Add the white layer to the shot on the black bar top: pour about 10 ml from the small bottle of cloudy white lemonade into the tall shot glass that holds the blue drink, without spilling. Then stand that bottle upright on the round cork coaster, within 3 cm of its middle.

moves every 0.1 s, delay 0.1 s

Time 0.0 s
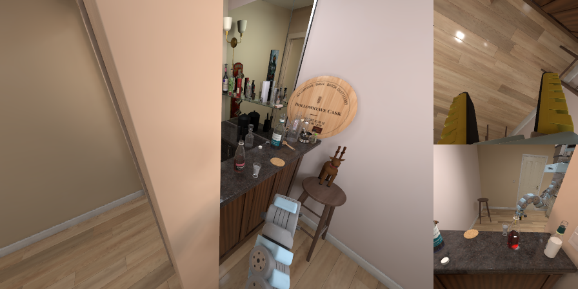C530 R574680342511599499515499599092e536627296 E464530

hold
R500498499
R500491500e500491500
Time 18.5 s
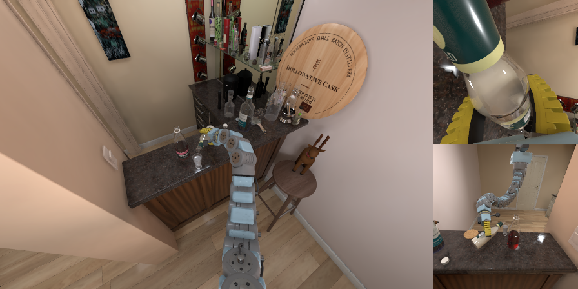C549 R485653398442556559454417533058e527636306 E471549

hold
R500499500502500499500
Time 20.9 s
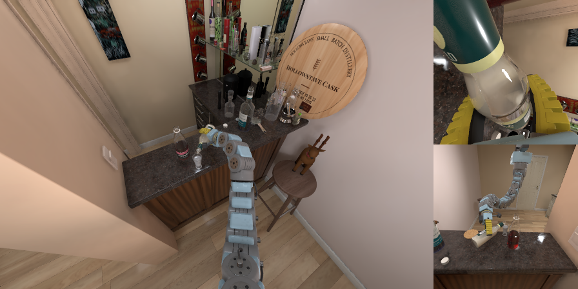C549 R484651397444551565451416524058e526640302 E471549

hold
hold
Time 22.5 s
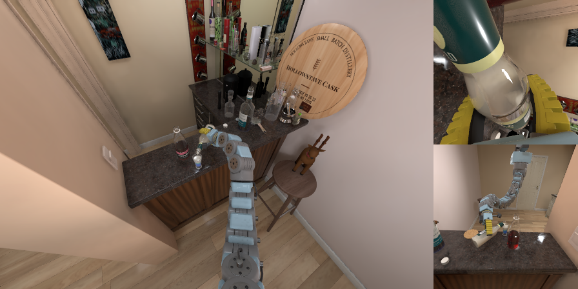C549 R484651397444551565451416524058e526640302 E471549

hold
hold
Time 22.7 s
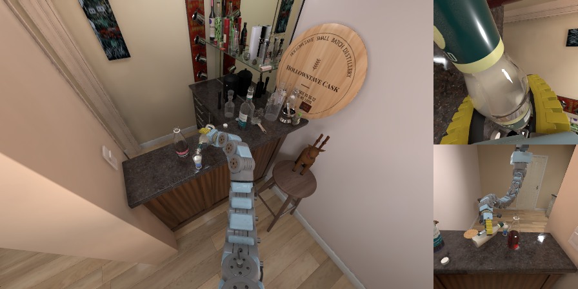C549 R484651397444551565451416524058e526640302 E471549

hold
hold
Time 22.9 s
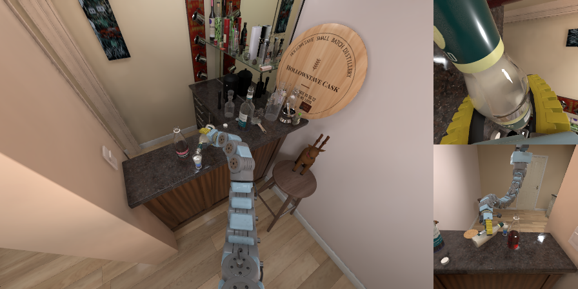C549 R484651397444551565451416524058e526640302 E471549

hold
hold
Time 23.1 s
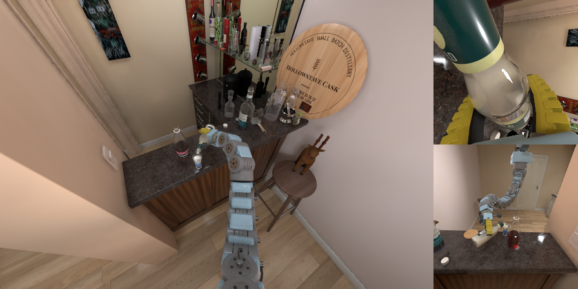C549 R484651397444551565451416524058e526640302 E471549

hold
hold
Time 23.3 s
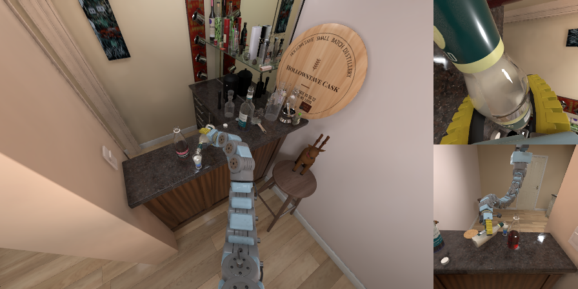C549 R484651397444551565451416524058e526640302 E471549

R500498501501500500500
hold
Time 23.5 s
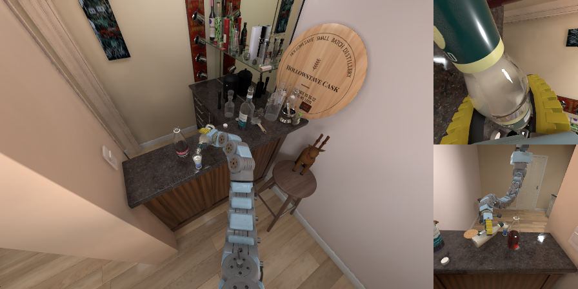C549 R484651397444551565451416524058e526640302 E471549

hold
hold
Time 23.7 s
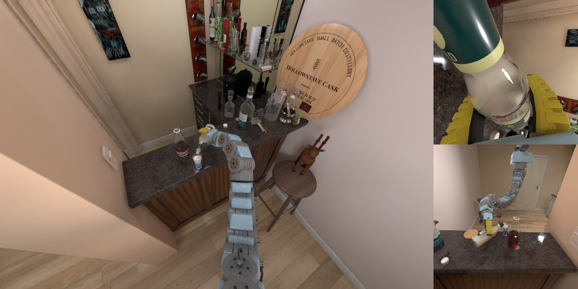C549 R484651397444550566452416523058e526640302 E471549

hold
hold
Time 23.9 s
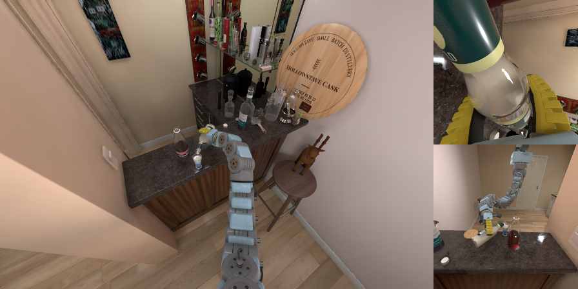C549 R484651397444550566452416523058e526640302 E471549

hold
hold
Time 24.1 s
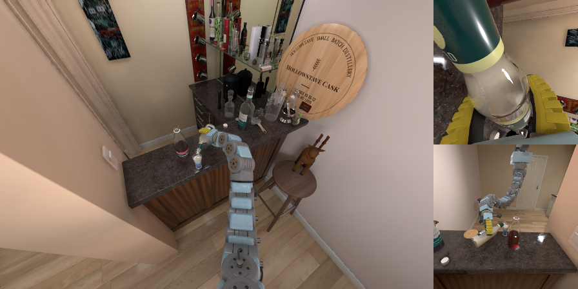C549 R484651397444550566452416523058e526640302 E471549

hold
hold
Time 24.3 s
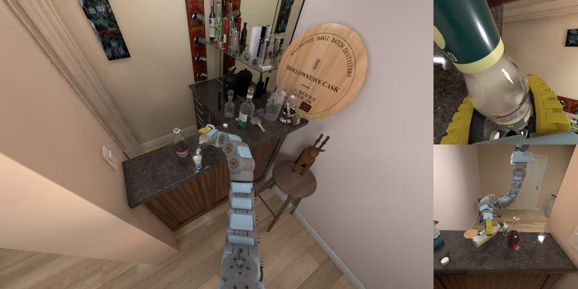C549 R484651397444550566452416523058e526640302 E471549

hold
hold
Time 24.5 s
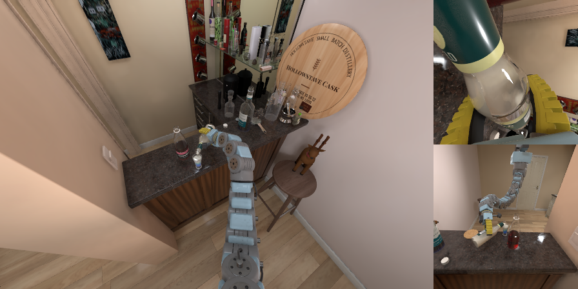C549 R484651397444550566452416523058e526640302 E471549

hold
hold
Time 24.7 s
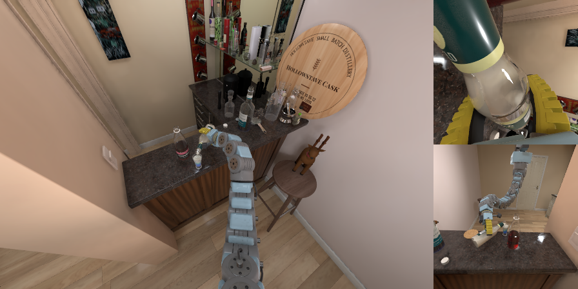C549 R484651397444550566452416523058e526640302 E471549

hold
hold
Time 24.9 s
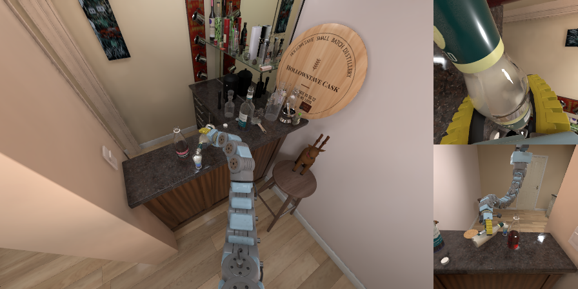C549 R484651397444550566452416523058e526640302 E471549

hold
hold
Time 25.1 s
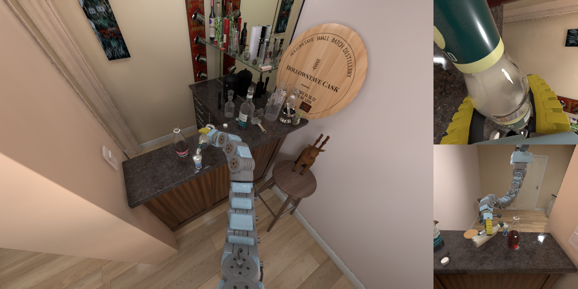C549 R484651397444550566452416523058e526640302 E471549

hold
R500502499497500501500
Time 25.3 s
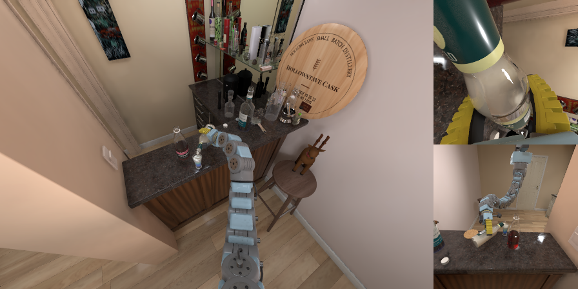C549 R484651397444550566452416523058e526640302 E471549

R500505499494500502500
R501503500493500502500
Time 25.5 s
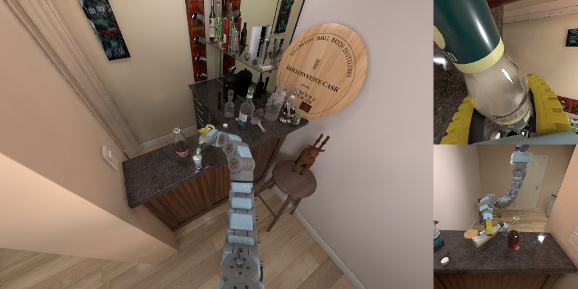C549 R484652397443552564453416526058e526640303 E471549

R501499501493500501500
hold
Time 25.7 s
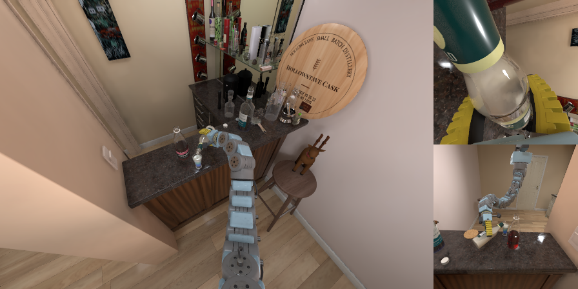C549 R484653397442554561454417530058e527638305 E471549

R500499500499500500500
hold
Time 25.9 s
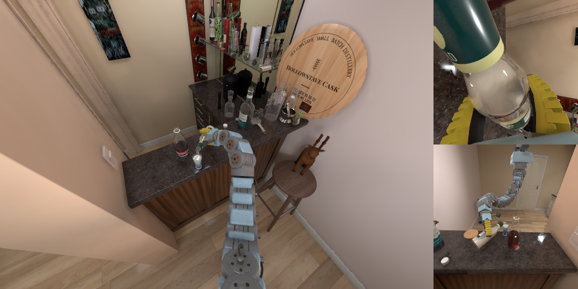C549 R484652397442556560454417532058e527637305 E471549

hold
hold
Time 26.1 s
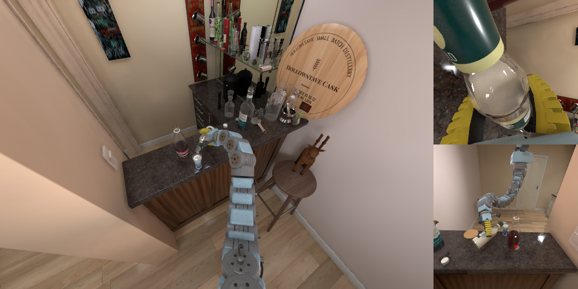C549 R484653397442556560454417532058e527637305 E471549

hold
hold
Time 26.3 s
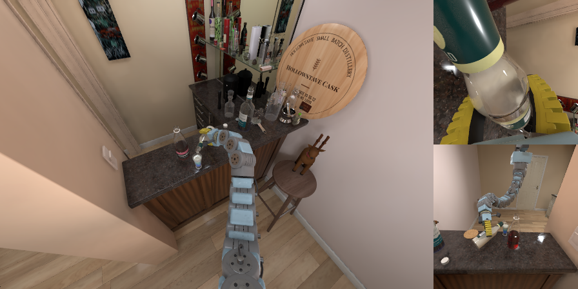C549 R484653397442556560454417532058e527637305 E471549

hold
hold
